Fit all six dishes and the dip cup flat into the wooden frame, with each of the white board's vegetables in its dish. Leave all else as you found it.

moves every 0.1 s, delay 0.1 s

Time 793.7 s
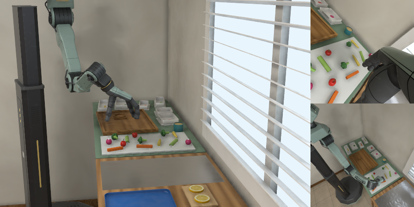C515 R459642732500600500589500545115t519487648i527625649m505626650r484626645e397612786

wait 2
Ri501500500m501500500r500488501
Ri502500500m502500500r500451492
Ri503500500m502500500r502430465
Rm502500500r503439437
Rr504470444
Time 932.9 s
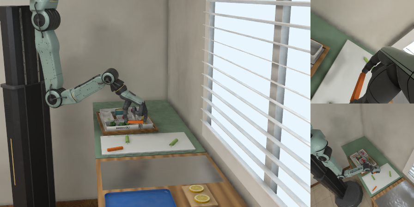C515 R471658780501600499600499502052t519507649i520602650m508553580r487550571e364634796

R477501560501496501500
R478502559501496501500
R479501556501497500500
R480501553501497500500
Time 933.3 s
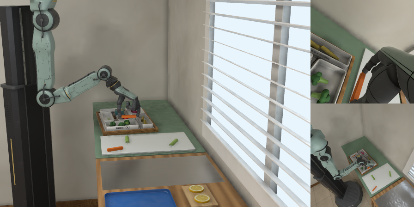C515 R461658806501600499600500507052t519507649i520602650m508553580r487550571e352634797

R480501550501496501500
R481501549501496501500
R481501549502497500500
R482501549502497500500
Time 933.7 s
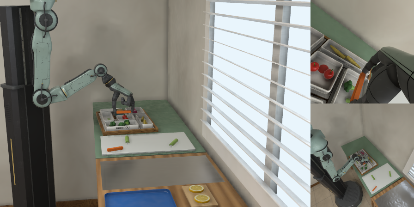C515 R452658828501600499599500512052t519507649i520602650m508553580r487550571e348634793

R482500549501497500500
R481500550501497501500
R481501550501497501500t502505500i500495500
R481501551501496500500
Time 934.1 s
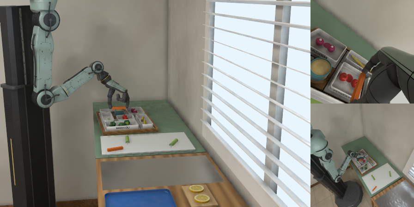C515 R444658850501600499599499516052t519507649i520602650m508553580r487550571e352634792

R480500553501496501500
R480500554500497501500
R480505555500497501500t499505500
R480511553501496501500
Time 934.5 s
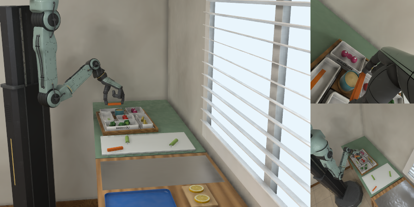C515 R434659874500600499598500521052t521507649i519602650m508553580r487550571e360634798

R485523540
R490534525501498500500
R496536511
R499531502
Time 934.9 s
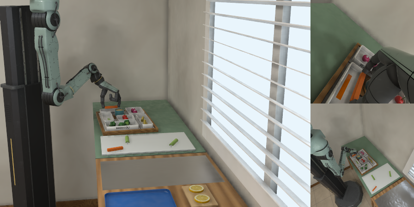C515 R429672886501600499597500524052t520507649i519602650m508553580r487550571e361634801

R501519499
R501507499
hold
hold
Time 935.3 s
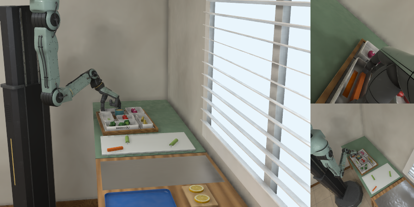C515 R429677886500600500597500524052t520507649i519602650m508553580r487550571e361634800

R500501499t500502500i500497500
Rt500501500i500499500
Rt500499500i500501500
Ri500501500
Rt500499500i500501500
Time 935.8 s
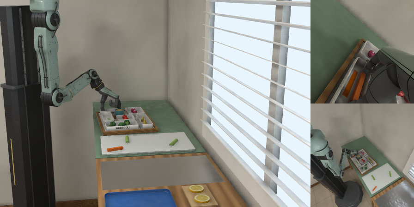C515 R429677886500600500597500524054t520505649i519603650m508553580r487550571e361634800

Rt500499500i500501500
R500497500t500495500i500505500
R500491500t500492500i500509500m500499504r500499504
R500480500t500490500i500512500m500500507r500499506
R500470497500501500500t500494500m500500507r500499506
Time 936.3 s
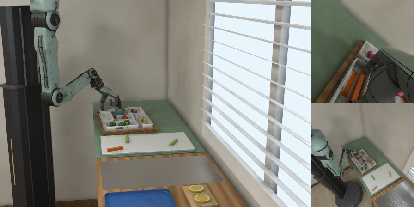C515 R429674886500600500597500524062t520500649i519610650m508552582r487550573e361634801

R505464481500508500500m500500505r500499505
R511466463500516501500m500500503
R514480449500521501500
R516493440499525500500m500500501
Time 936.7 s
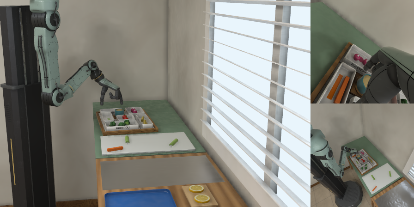C515 R433659875500600501600500508071t520495649i519617650m508552589r487549579e360634799

R517499437499527500500
R517501437499526500500
R518501437498526500500
R518501436498527500500
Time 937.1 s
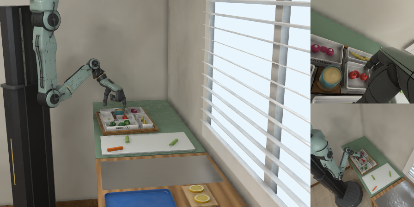C515 R440659848499600501595501469071t520495649i519617650m508552589r487548579e356634794

R518500437498527499500
R517500437498527499500
R517501437499527500500
R518501437499527500500
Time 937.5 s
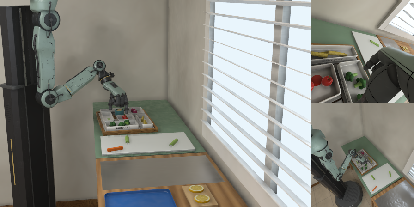C515 R448659820500600501575501433071t520495649i519617650m508552589r487548579e355634795

R518500437498526500500
R518500437498526500500
R517501437498527500500
R517503438498526499500
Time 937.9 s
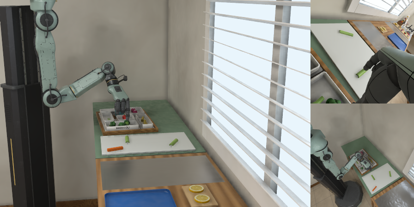C515 R456659792499600502543502410071t520495649i519617650m508552589r487548579e364634798

R515512446498523499500
R512521457498518500500
R506527475498510500500
R502528492
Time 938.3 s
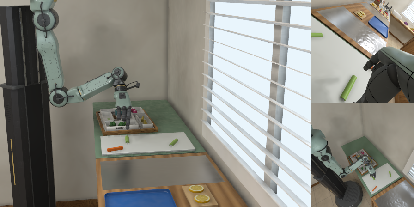C515 R463665771500600501513501401071t520495649i519617650m508552589r487548579e372634798

R500518500
hold
hold
hold
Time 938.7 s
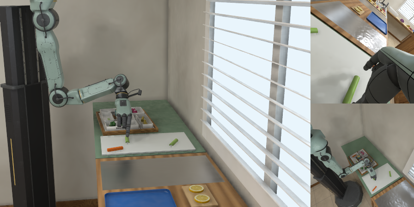C515 R463671770500600500512500401071t520495649i519617650m508552589r487548579e371634798

R500509499t500503500i500497500
R499517499500501500500t500505500i500495500
R499519499
R500517499t499504500i500496500
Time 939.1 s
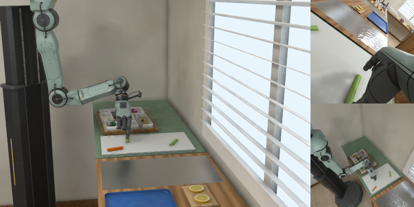C515 R463676770500600500511500401065t520499649i519613650m508552589r487548579e370634798

R500511500t499504500i500496500
Rt500504500i500496500
Rt500504500i500496500
Rt500504500i500496500
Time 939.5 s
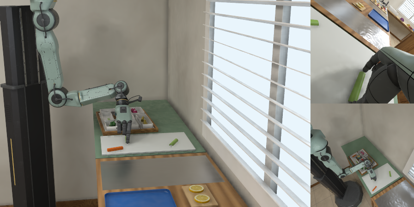C515 R463680770500600500511500401057t519504649i519608650m508552589r487548579e369634798

Rt500504500i500496500
Rt500504500i500496500
Rt500502500i500497500
Rt500504500i500495500m500500496r500500497
Rr500500496
Rt500506500i500494500
